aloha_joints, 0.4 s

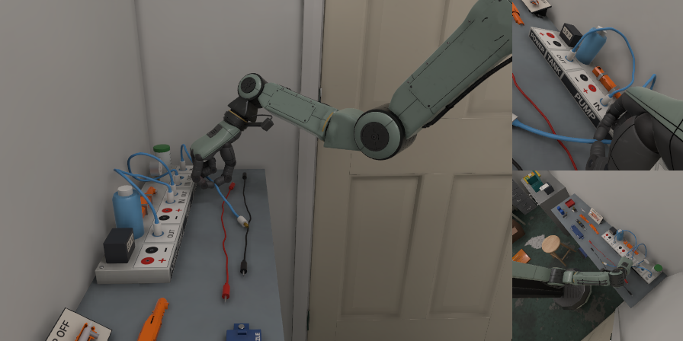R joints 7 32 71 32 -85 -62, 718 37 43, 2 -1 -100, 55 83 0, 0, tips 23 46 129, 26 63 130, 8 54 76, -13 52 68. Torso joints 695. Base. Camera 106 768 467, 51 -77 -37, -84 -55 0
[0.127, 0.553, 1.243, 0.567, -1.475, -1.083, 0.00, 0.023, 0.046, 0.129, 0.026, 0.063, 0.130, 0.008, 0.054, 0.076, -0.013, 0.052, 0.068, 0.695, 0.000, 0.000, 0.000]

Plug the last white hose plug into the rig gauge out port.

[0.133, 0.581, 1.199, 0.570, -1.465, -1.095, 0.00, 0.024, 0.058, 0.122, 0.028, 0.051, 0.123, 0.008, 0.054, 0.076, -0.013, 0.051, 0.067, 0.695, 0.000, 0.000, 0.000]
